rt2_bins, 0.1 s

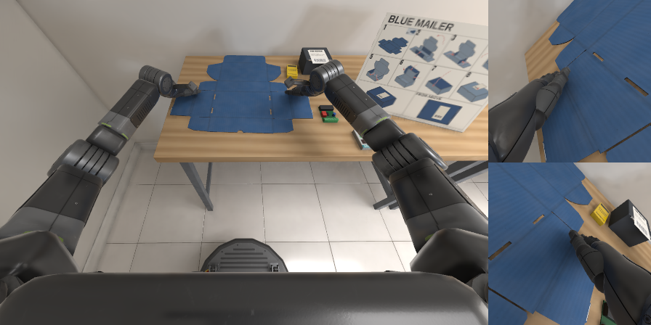R 667 -223 853, -6 0 -100, 100 5 -6, 30, tips 56 104 74, 25 142 99, 4 156 99, -18 144 97, -40 121 88. L 685 237 844, 1 0 -100, -99 12 -1, 31, tips 56 -104 74, 26 -143 97, 4 -156 99, -17 -145 98, -39 -120 89. Base. Head 0 55. Camera 90 0 1355, 53 0 -85, 0 -100 0

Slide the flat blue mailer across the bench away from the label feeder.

0 120 128 130 128 133 128 179 128 128 128 128 128 128 129 128 129 128 128 128 128 128 128 119 128 132 130 139 128 180 128 128 128 128 128 128 127 129 128 128 128 128 128 128 128 128 128 128 128 128
